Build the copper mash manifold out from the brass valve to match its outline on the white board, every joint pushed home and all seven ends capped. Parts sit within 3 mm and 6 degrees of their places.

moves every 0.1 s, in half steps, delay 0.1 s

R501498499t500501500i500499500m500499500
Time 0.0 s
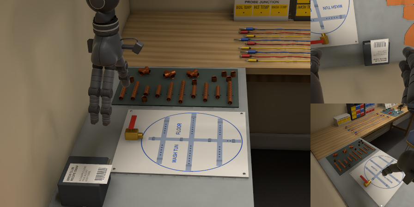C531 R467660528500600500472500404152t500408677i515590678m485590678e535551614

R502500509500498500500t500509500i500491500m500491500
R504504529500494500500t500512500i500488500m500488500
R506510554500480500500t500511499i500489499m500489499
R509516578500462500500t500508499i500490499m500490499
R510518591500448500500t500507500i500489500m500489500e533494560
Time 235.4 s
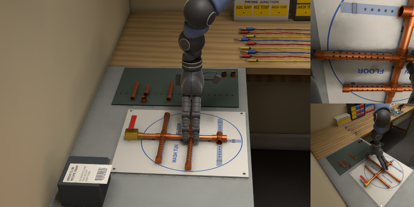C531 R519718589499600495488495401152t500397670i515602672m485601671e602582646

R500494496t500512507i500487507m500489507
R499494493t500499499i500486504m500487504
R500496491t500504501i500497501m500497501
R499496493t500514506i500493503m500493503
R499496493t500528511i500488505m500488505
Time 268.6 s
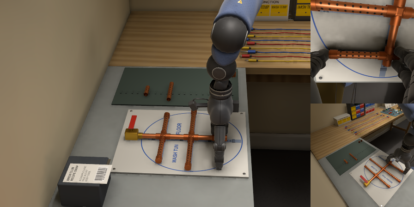C531 R536716553500600508511492599129t500423677i515574679m485576679e585578628

R501462498i500501500
R501464498t500498500i500501500
R502478496i500502499
R500490496t500498499i500503499m500501499
hold
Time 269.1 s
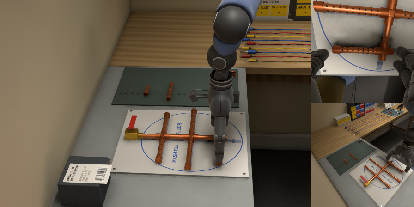C531 R536710553500600507511493599134t500420677i515577679m485578679e588574628

hold
R494498519500502500500t500505500i500497500m500497500
R485498544500510500500t500514500i500489500m500488500
R473498574499528502500i500489500e534510542
R464498594498548504500i500489500m500489500
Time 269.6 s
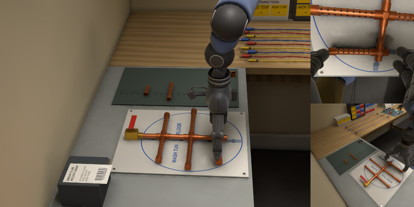C531 R533710561500600507520493598115t500431677i515569678m485569678e592575633

R459498608498558504500t500504500i500489500m500488500
R460498610498562504500t500503500i500489500m500488500
R460498610500564504500t500505500i500489500m500488500
R461496609500564504500t500507500i500489500m500488500e536522538
R459496608500562504500t500509500i500488500m500488500
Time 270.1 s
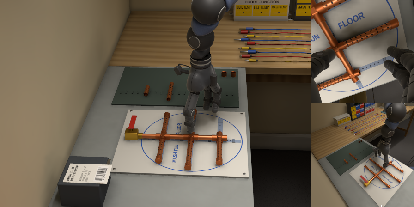C531 R523710587501600504564496576095t500437677i515555678m485554678e603581646

R459496608498562504500t500509500i500488500m500488500
R460498610499564502500t500509500i500488500m500488500
R459498612499564502500t500509500i500488500m500488500
R458496609499562502500t500511500i500488500m500488500
R460496606499560502500t500512500i500487500m500488500e504526514
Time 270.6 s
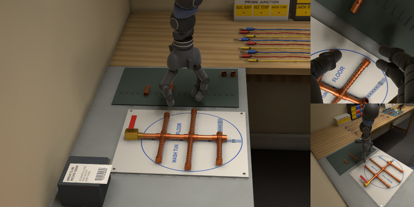C531 R511709619501600500597499524060t500452677i515536678m485534678e609589654

R463498601501556503500t500512500i500487500m500488500
R464496590502548501500t500512500i500488500m500489500
R473496570502530501500t500512500i500494500m500494500
R479496546502514501500t500512500i500496500m500496500
R491496520t500509500m500499500
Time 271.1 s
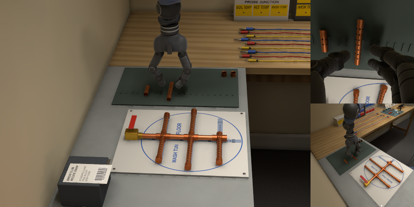C531 R503709641501600499599499488028t500471677i515522678m485521678e608594655

Rt500506498i500493498m500493498
Rt500503500i500499500m500499500
Rt500505499i500496499m500497499
Rt500511497i500493498m500493498
Rt500501500i500501500m500501500
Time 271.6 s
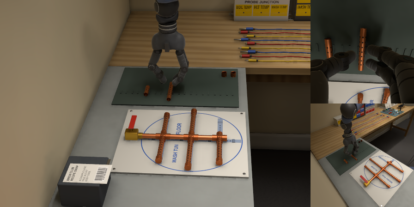C531 R503709642500600500599500488016t500478676i515517678m485518677e608593655

R499504497t500498501i500504501m500503501
R499514497
R499524497m500503501
R501532498
R501532498502502501500
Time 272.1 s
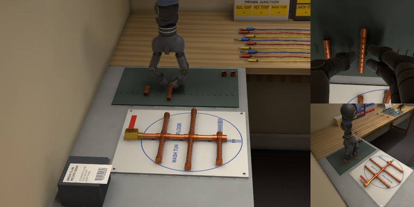C531 R502714642500600500599500489018t500479676i515519678m485519678e607596655

R502522496
R502508496
hold
R501498498
R499498497
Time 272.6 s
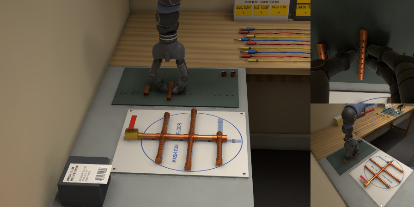C531 R503717642500600501599500488018t500479676i515520678m485519678e607598656

hold
Rt500504500i500495500m500495500
hold
Rt500504500i500495500m500495500
Rt500504501i500494500m500494500
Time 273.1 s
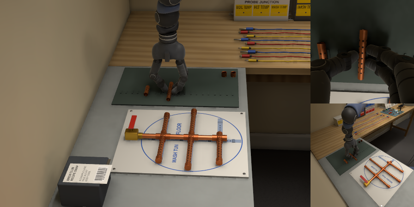C531 R502718642500600501599500488011t500482676i515516679m485516679e606598656

Rt500504501i500499500
Rt500501499i500498499m500498499
hold
hold
R499498493i500499499
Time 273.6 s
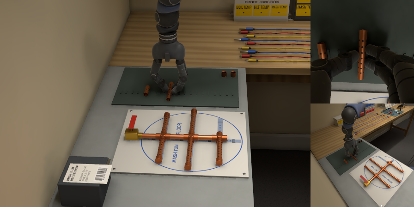C531 R502718642500600501599500488010t500483676i515515678m485515678e606599656

R499498486
R497498469
R495498451e485498490
R493498439
R492496436
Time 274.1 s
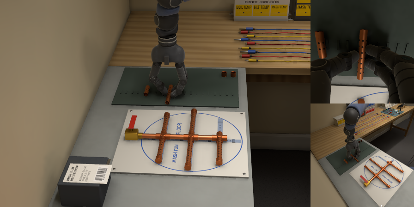C531 R502718633500600501599500488010t500483676i515515678m485515678e604597654

R493498446
R497498464500502500500
R500498479500516500500m500499500
R500498491499532502500
R501498494500550500500
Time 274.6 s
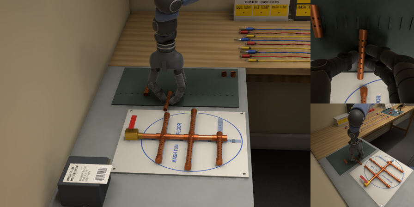C531 R501718625499600501596501472010t500483676i515515678m485515678e602599653

R503498495498562499500e496504498
R501498494500570500500e495490493
R501496494500572500500
R502498492500572500500e498514504
R501500494500572500500e496496495
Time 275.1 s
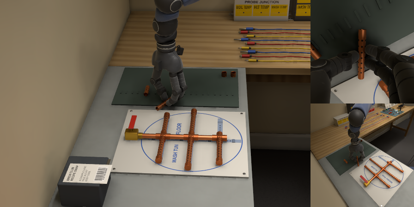C531 R501718624500600500566500425010t500483676i515514678m485515678e602599653

R501498494500572500500
R502498492500574500500i500499500m500498499e496514503
R502498492500572500500e499520506
R501498494500568500500e494496494
R501498494500556500500
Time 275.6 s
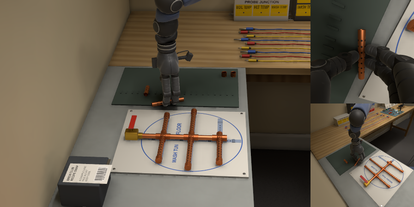C531 R501718623500600500503500400010t500483676i515514678m485516678e601599653

R501496494500540500500e493502496
R500498496500522500500
hold
R501498498500502500500
hold
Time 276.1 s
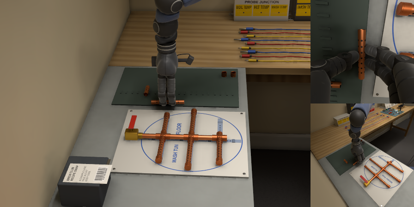C531 R501718622500600500488500401009t500483676i515514678m485515678e601598652

hold
R500500496507498499500t500501500m500499500
R501500494515496497500t500500501m500499500
R500500491523494496500t500498500i500502500m500502500
R499502493524494497500t500497500i500503500m500503500e459466454
R501502494522494498500e463462455
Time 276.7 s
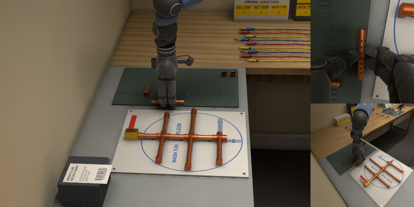C531 R501718622501599511491511401012t500481676i515515678m485516678e595594646

R500500496516496500500e472470464
R500500496t500501500i500502500m500502500
R501502498503500499500i500502500
Rt500501500
hold
